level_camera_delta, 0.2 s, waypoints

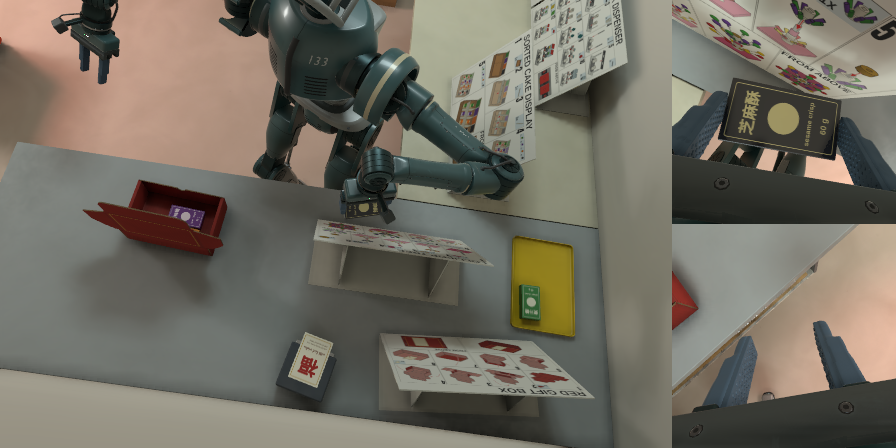R -536 1067 795, -30 87 -40, -80 -1 60, 50. L 152 1075 452, 1 100 1, -99 1 -16, 94. Base. Camera 1313, 7 93 35, 100 -8 0

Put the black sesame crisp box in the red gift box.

R500500500 L454504507500500501486 B500500500
